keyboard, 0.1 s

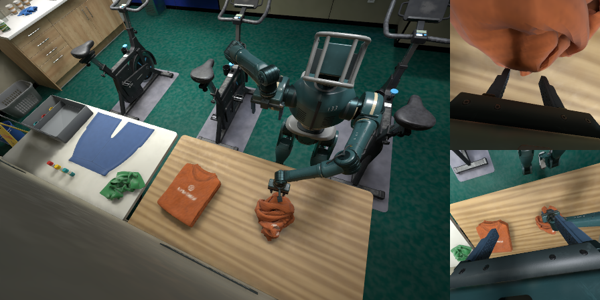R 92 733 627, 0 100 0, 91 0 -41, 110. L 151 1202 425, 0 100 -1, -94 0 34, 58. Base. Camera 2079, -11 85 52, 99 13 0

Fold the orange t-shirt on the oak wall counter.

L> f7 w1 q2 x2
